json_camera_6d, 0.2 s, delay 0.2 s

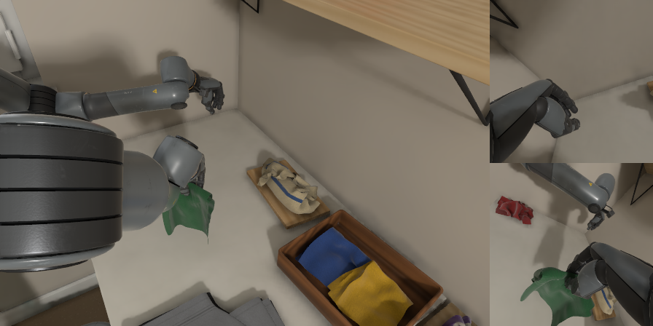R -135 60 777, -2 72 70, 2 -70 72, 0, tips 17 41 122, 24 57 124, 6 58 124, -13 52 121. L -98 -180 1082, 9 65 76, -55 67 -50, 11, tips 17 -33 124, 25 -60 125, 6 -60 124, -14 -61 121. Camera 740, 3 -77 -64
{"right": {"position": [-0.135, 0.060, 0.777], "rotation": [-1.000, -0.030, -0.005, 0.017, -0.696, 0.718], "gripper": 0.000, "thumb": [0.017, 0.041, 0.122], "index": [0.024, 0.057, 0.124], "middle": [0.006, 0.058, 0.124], "ring": [-0.013, 0.052, 0.121]}, "left": {"position": [-0.098, -0.180, 1.082], "rotation": [0.832, 0.369, -0.413, -0.547, 0.669, -0.504], "gripper": 0.011, "thumb": [0.017, -0.033, 0.124], "index": [0.025, -0.060, 0.125], "middle": [0.006, -0.060, 0.124], "ring": [-0.014, -0.061, 0.121]}}

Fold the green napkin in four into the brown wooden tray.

{"right": {"position": [-0.104, 0.068, 0.758], "rotation": [-0.974, -0.161, 0.158, 0.225, -0.679, 0.698], "gripper": 0.000, "thumb": [0.019, 0.056, 0.116], "index": [0.023, 0.046, 0.120], "middle": [0.006, 0.053, 0.122], "ring": [-0.013, 0.052, 0.121]}, "left": {"position": [-0.098, -0.180, 1.082], "rotation": [0.832, 0.369, -0.413, -0.547, 0.669, -0.503], "gripper": 0.011, "thumb": [0.017, -0.034, 0.124], "index": [0.025, -0.060, 0.125], "middle": [0.006, -0.060, 0.124], "ring": [-0.014, -0.061, 0.121]}}
